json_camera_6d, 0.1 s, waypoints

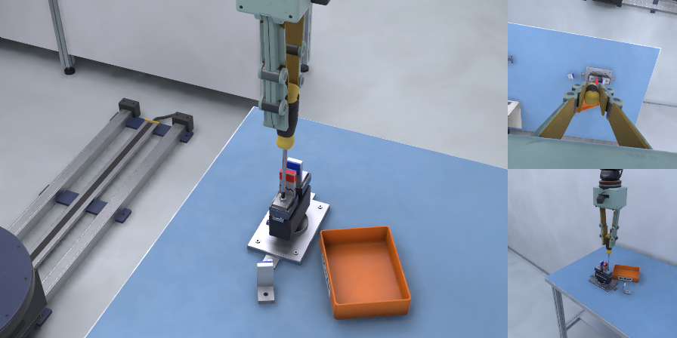R 38 -88 1042, 1 76 65, 39 -60 70, 30. Camera 881, -1 -76 -65
{"arm": {"position": [0.038, -0.088, 1.042], "rotation": [-0.923, -0.244, 0.299, 0.386, -0.603, 0.698], "gripper": 0.030}}

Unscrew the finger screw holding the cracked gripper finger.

{"arm": {"position": [0.036, -0.083, 1.042], "rotation": [-0.914, 0.273, -0.300, -0.406, -0.594, 0.695], "gripper": 0.000}}
